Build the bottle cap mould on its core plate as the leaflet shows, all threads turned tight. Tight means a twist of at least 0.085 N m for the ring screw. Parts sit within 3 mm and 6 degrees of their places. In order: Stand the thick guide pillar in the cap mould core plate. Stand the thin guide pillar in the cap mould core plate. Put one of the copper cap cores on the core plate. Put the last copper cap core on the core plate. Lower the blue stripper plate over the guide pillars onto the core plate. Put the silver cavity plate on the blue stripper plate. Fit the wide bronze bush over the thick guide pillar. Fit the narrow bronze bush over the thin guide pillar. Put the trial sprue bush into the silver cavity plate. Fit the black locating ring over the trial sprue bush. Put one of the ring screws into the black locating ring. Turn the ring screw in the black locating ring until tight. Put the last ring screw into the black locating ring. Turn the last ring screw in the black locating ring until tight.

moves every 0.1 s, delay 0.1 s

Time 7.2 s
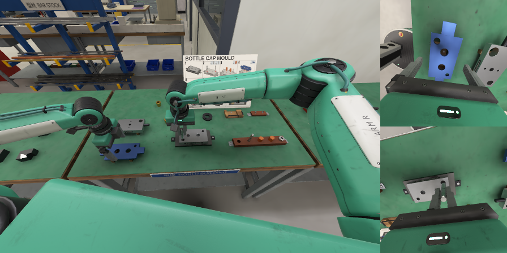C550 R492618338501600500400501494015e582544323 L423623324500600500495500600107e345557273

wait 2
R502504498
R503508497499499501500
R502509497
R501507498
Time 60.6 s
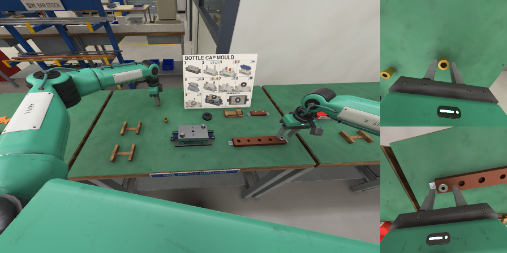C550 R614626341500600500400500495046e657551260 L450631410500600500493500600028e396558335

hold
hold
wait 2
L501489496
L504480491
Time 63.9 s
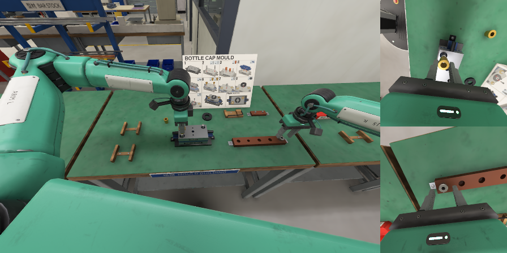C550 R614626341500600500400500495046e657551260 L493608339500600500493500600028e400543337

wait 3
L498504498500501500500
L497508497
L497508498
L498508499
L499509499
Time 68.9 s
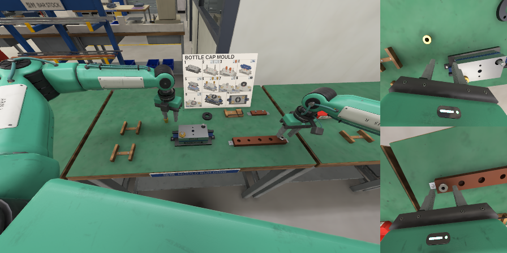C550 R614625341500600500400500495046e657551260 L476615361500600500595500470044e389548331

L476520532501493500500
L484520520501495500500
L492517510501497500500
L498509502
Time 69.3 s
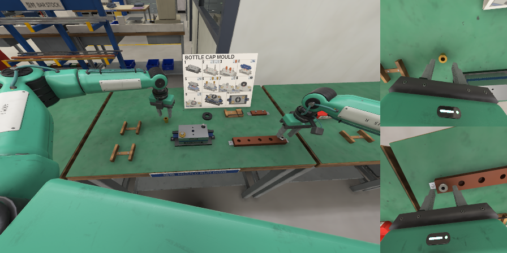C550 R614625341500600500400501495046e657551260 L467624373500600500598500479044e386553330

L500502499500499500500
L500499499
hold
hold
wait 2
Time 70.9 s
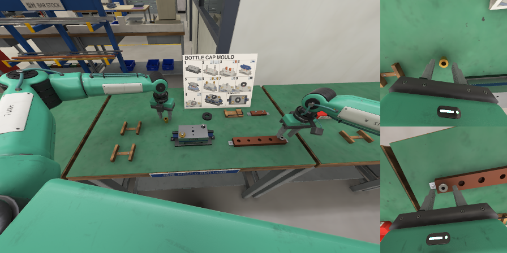C550 R614625341500600500400500495046e657551260 L467629374500600500598500479044e386555330

L500501499
hold
L499499499501500500460
L499499499500500500460
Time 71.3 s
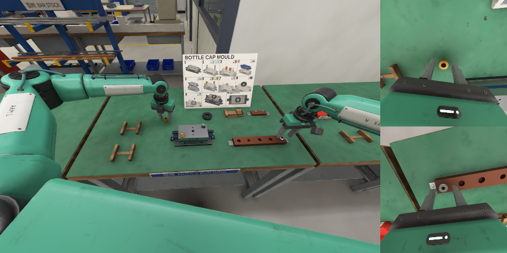C550 R614625341500600500400500495046e657551260 L467630373500600500598500479044e387555330

L499499499500500500464
hold
hold
hold
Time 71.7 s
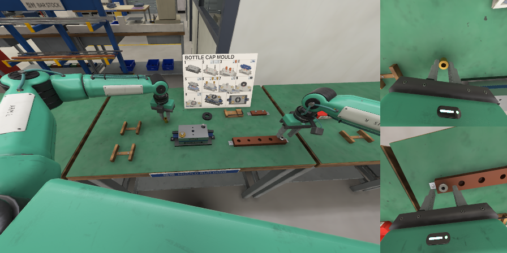C550 R614625341500600500400500495046e657551260 L467630373500600501598500479024e386555330

L502490498
L506480496500499500500
L520475490500497500500
L534476484500495500500
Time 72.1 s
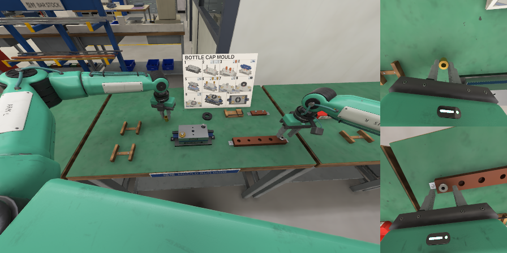C550 R614625341501600500400501495046e657551260 L469625372500600501598500481024e387554330

L543478481500494500500e531487516
L544479480500494500500
L544480480500494500500
L543481480500494500500
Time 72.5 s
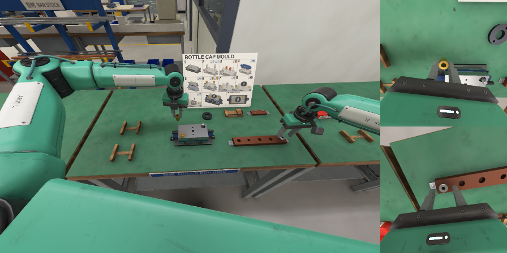C550 R614625341500600500400500495046e657550260 L487616365499600501599501489024e397548336

L543481480500494500500
L544481480500493500500e538488511
L542484481500493500500e538488509
L538488482500493499500
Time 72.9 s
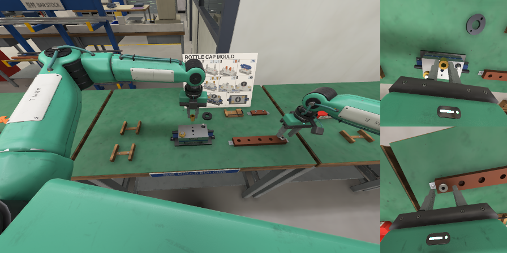C550 R614625341500600500400500495046e657550260 L507608356499600501600501499024e413544341

L527496486
L515501492500498500500
L506502496
hold
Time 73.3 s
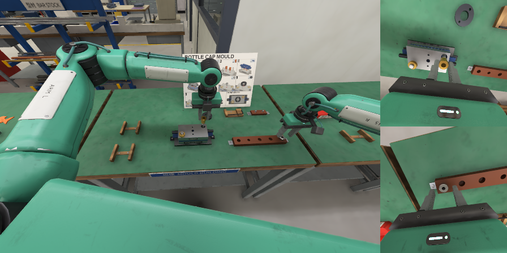C550 R614625341500600500400500495046e657550260 L517607352499600500600501505024e424542344

hold
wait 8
L498499499
hold
hold
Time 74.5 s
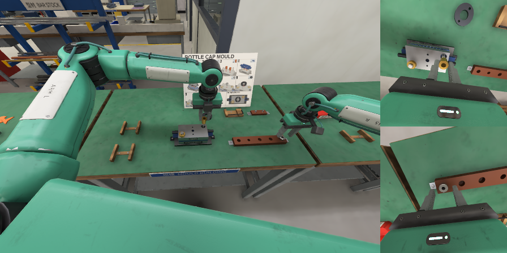C550 R614625341500600500400500495046e657550260 L517607352499600500600501505024e425542344

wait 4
L499503499500499499500
L499507500
L499508500
L499508500
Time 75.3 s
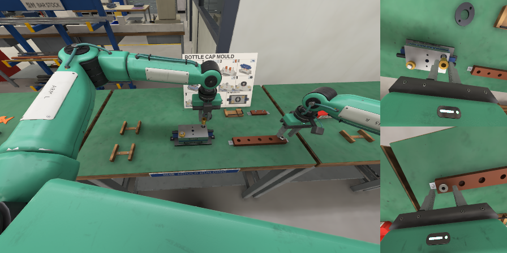C550 R614625341500600500400500495046e657550260 L517609352500600500600500506024e425544344

L499509499
L499510498
L499510498
L499508499500498499500
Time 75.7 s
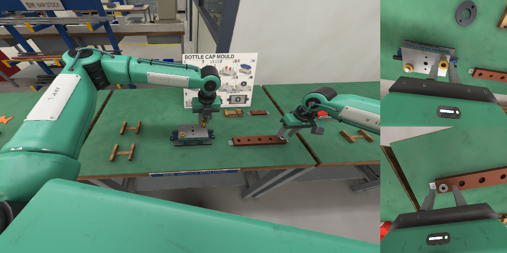C550 R614625341500600500400500495046e657550260 L517613352500600500600500506024e425546344

L499505500500484499500e500499500
L499504499500468500500
L499505499500461500500
L499504499500460500500
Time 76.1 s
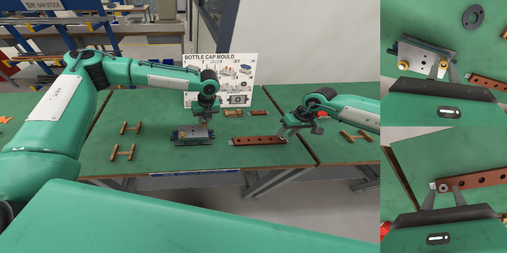C550 R614625341500600500400500495046e657551260 L517616352500600500593500536024e426547345

L499503499500460499500
L499503499500460499500e501499500
L499504500500460500500
L499504500500460500500
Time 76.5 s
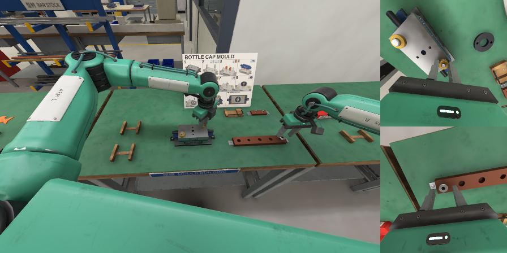C550 R614625341500600500400500495046e657550260 L517618352500600500563499578024e425547344

L499504499500460500500
L498505499500459499500e500500500
L498505499500459499500
L498504499500459500500
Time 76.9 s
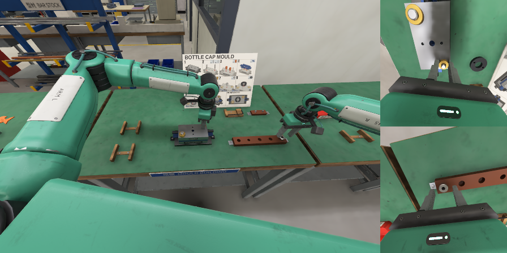C550 R614625341500600500400500495046e657550260 L517619352500600501509499600024e426547345

L499504499499459500500
L499503499499462500500e501499500
L498503499500476500500
L498503499500491500500
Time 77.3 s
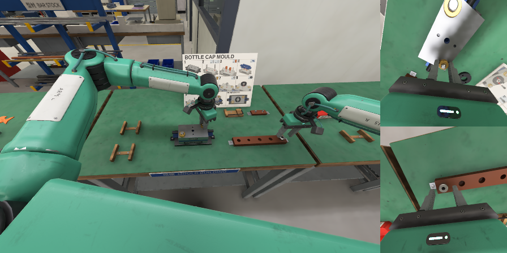C550 R614625341500600500400500495046e657550260 L517619352501600500452500588024e426546345

hold
hold
L499499499
L499497499
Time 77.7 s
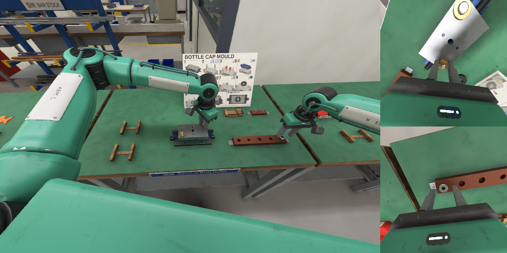C550 R614625341500600500400500495046e657550260 L517619352500600500445500584024e426545344

L499496499
hold
hold
hold
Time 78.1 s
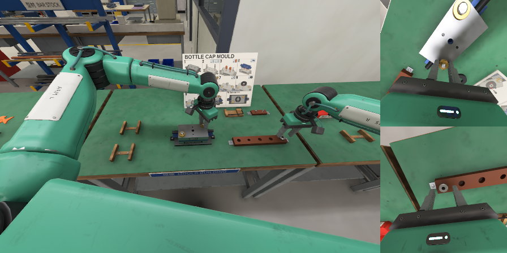C550 R614625341500600500400500495046e657550260 L517618352500600500445500584024e426545344

hold
L499502499
L498505499500498500500
L498504499500486500500
L499502499500472500500
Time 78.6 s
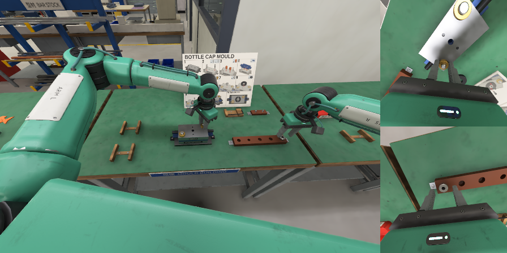C550 R614625341500600500400500495046e657550260 L517619352500600500443500582024e426545344

L499502499500465500500
L499502499499467500500e501498500
L498502499499479500500
L499502499500492500500
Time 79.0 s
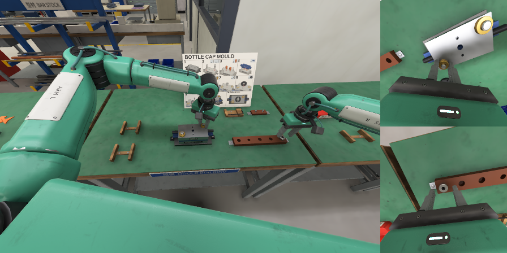C550 R614625341500600500400500495046e657550260 L517619352500600500412500548024e426545344

hold
hold
L499499499
L499497499
L499496499
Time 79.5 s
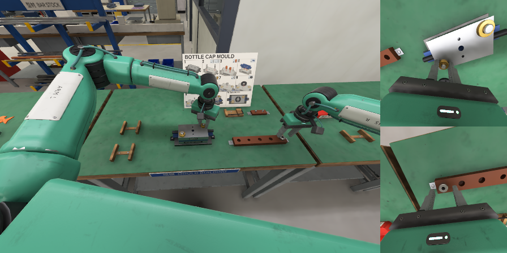C550 R614625341500600500400500495046e657550260 L517619352500600500411500546024e426544344

hold
hold
L499496499500499500513
hold
hold
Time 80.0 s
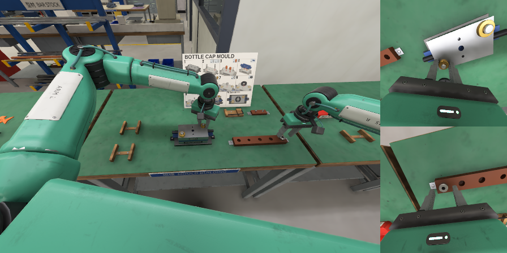C550 R614624341500600500400500495046e657550260 L517618352500600500411500545037e426544344

hold
hold
hold
hold
R499504499
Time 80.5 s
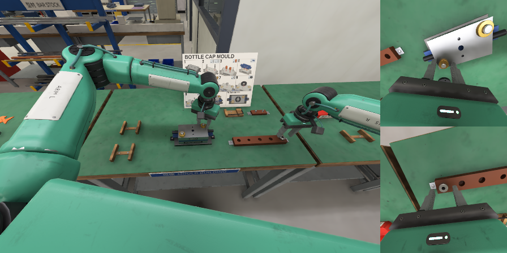C550 R614625341500600500400500495046e657550260 L517618352500600500411500545037e426544344

R499510499501499500500
R499512499
R500509499500500500500
R499505500
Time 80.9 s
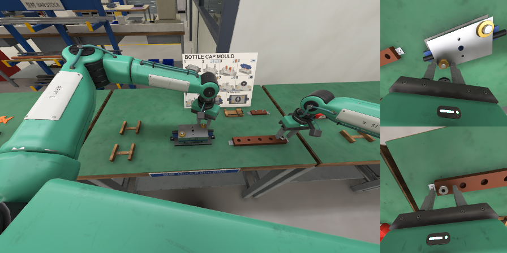C550 R614628341500600501400500494046e657552260 L517618352500600500411500545037e426544344

hold
R499499499
R499498499500500500460
R499498499500500500460
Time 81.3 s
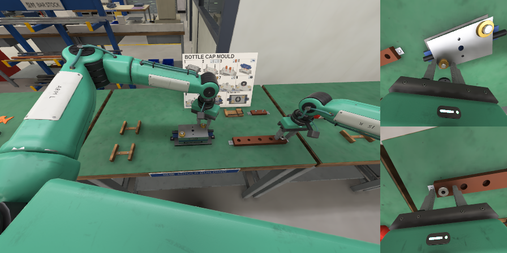C550 R614630341500600501400500494046e657552261 L517618352500600500411500545037e426544344

R499499499500500500469
R499499499
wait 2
R499489499 L496489501
R498480499 L492480504
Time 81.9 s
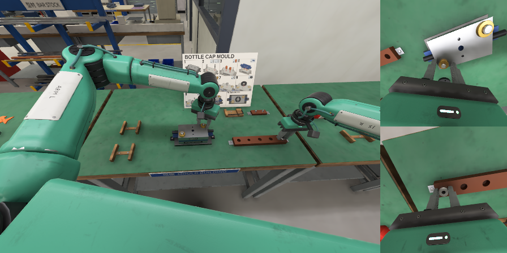C550 R614630341500600500400500494025e657552261 L517618352500600500411500545037e426544344

R490474500e498489504 L478479514
R479475500500502500500 L463485525
R463480501500507500500 L454488532
R451487501500511500500 L454490532
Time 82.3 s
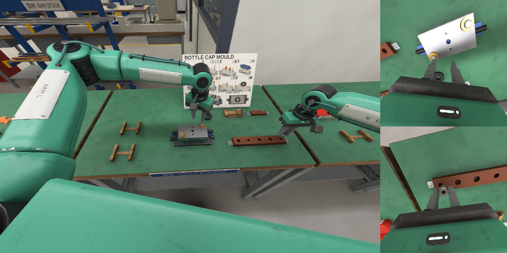C550 R609622341500600501400500496025e656549262 L508611358500600500411500545037e417541342

R446489502500512500500 L455490531e470499490
R445490501500511500500 L455490532e471498489
R445491501500510500500e478491536 L455491532e473500489
R445491501500510500500e476491536 L455491532e477502490
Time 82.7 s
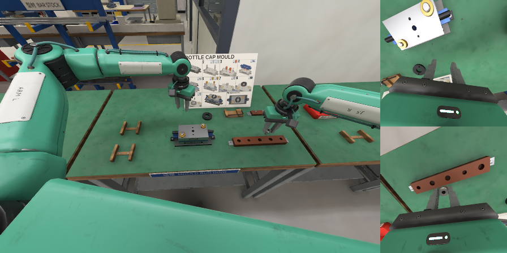C550 R588617342501600500401501512025e650546274 L489607372500600500411501545037e403541337

R446491501500510501500e474492536 L455491531e480502490
R445491501500510501500e471493536 L456491531e483500491
R445491501500511501500e469494535 L457493530
R446492501500511500500e465493535 L461496527
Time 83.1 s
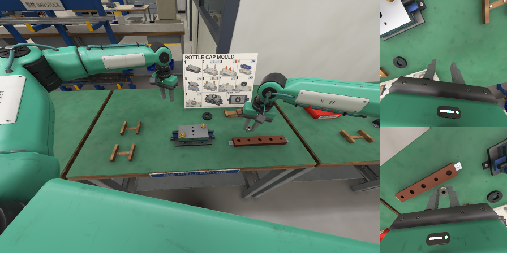C550 R565613342501600500404501527025e639542289 L470604386500600500411501545037e393541333

R446492501500510500500 L472502520
R446491501500510501500 L483506512
R446491501500510501500 L493504505
R447492501500510501500
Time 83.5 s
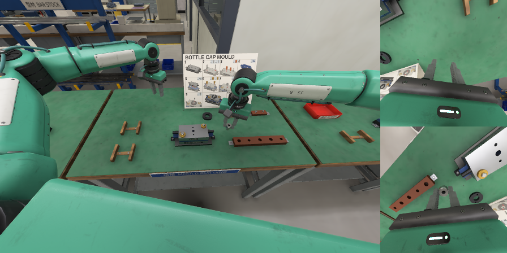C550 R541610343501600500409501542025e624539303 L458605395501600500411501545037e390543331

R447492501501511500500e455493525
R447494501501511500500e455493522
R449499500500511501500e455499520
R455505500500511501500
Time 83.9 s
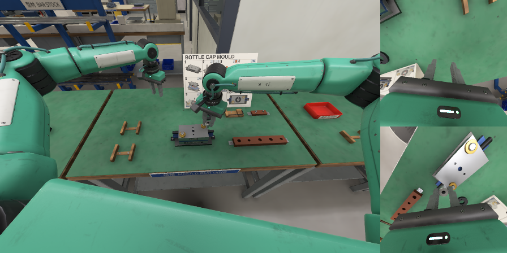C550 R518607344501600500417501556025e605536314 L457605395500600500411500545037e390543331

R471511500500509501500
R487513500500505501500
R497508499
R500502499501501500500
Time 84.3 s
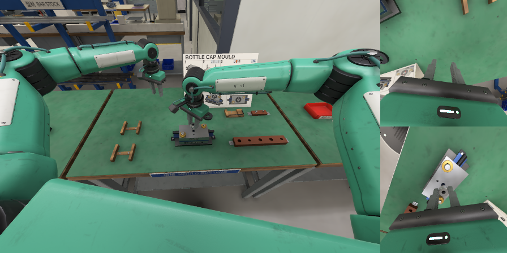C550 R504611344500600499425501566025e593539319 L457605395500600500411500545037e390543330

hold
hold
hold
hold
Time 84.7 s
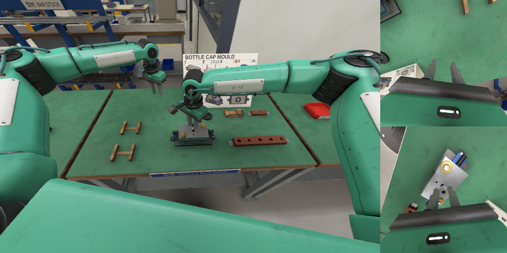C550 R504612344500600500425500567025e592539319 L457605395500600500411500545037e390543331

R503499498
R504499498 L503498498
hold
hold
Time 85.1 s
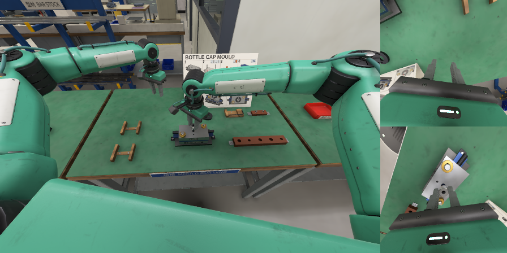C550 R505612344500600500425500567025e593539319 L458605395500600500411500545037e390543331

hold
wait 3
R501504499 L501499499
R501508498
R501508498499500501500
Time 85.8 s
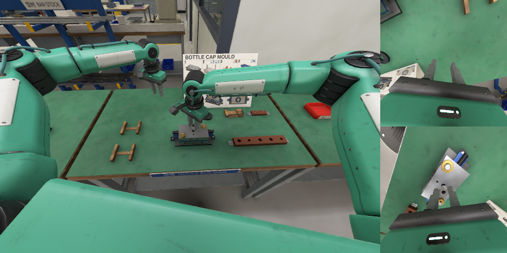C550 R505614344500600500425500567025e593539319 L458605395500600500411500545037e390543331

R501506499
R501503499500500500500
hold
hold
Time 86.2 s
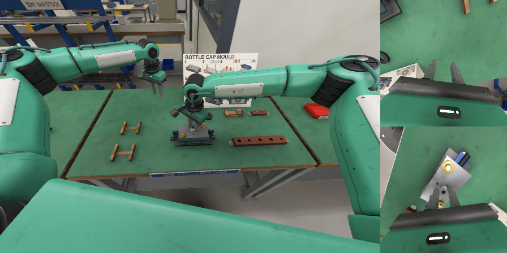C550 R505616344500600499425500567025e593541319 L458605395500600500411500545037e390543331

hold
R501503499
R501507499
R500508499
R500507499500497500500
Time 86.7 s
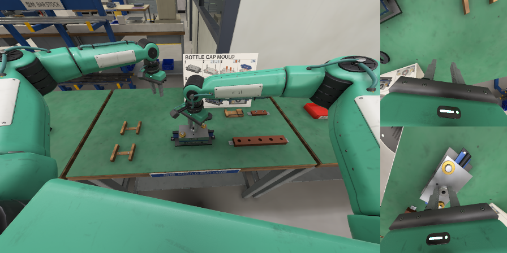C550 R505618344500600499425500566025e593542319 L458605395500600500411500545037e390543331

R501504498500479500500
R501502498500459501500
R501502499500449501500e500507501
R501502499500450500500
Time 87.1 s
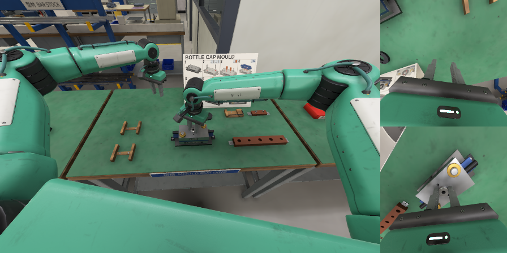C550 R505619344500600499409500541025e593545320 L458605395500600500411500545037e390543331

R501502499500468500500
R501502499500488501500
hold
hold
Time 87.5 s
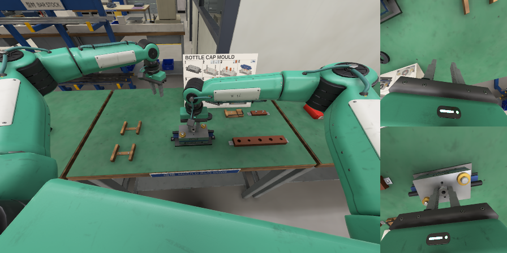C550 R505620344500600499400500495025e593546320 L458605395500600500411500545037e390543331

R501499499
R501497499
R501496499
hold
hold
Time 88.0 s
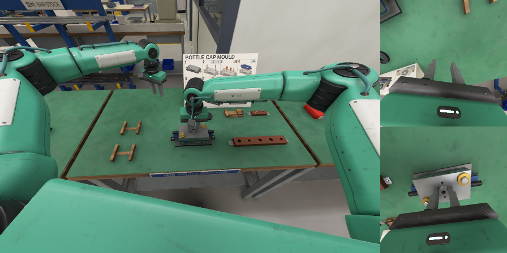C550 R505620344499600499400499495025e593546319 L458605395500600500411500545037e390543331

R501496499500500500513
hold
hold
hold
hold
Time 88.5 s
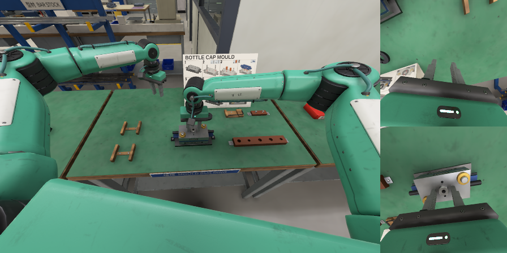C550 R505619344499600499400499495038e593545320 L458605395500600500411500545037e390543331

hold
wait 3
R500489499
R503478500501501500500
R517477506501505500500
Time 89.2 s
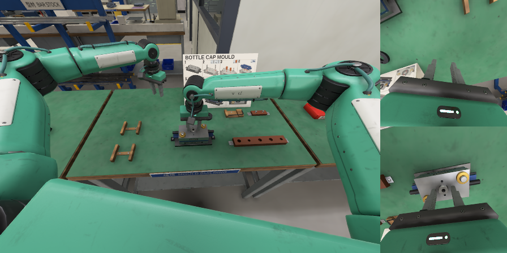C550 R505616344499600499400499495038e593545319 L458605395500600500411500545037e390543331

R532485513500509500500 L502498498
R543494519500513500500 L511497497
R548501522500516500497e530500487 L523496495500501500509
R551505522500516500500 L536502493
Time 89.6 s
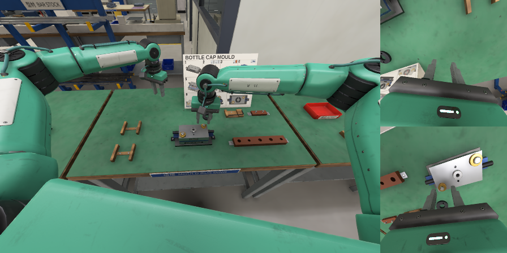C550 R519611351499600499401499510036e602541316 L461604395500600500411500545037e391543331

R551507522500515499500 L545510491501502500514
R551507523500515499500 L550515490e535504517
R551507524500515500500 L550516490500501500506e537504516
R551507523501515500500 L550516490500501500500e539506515
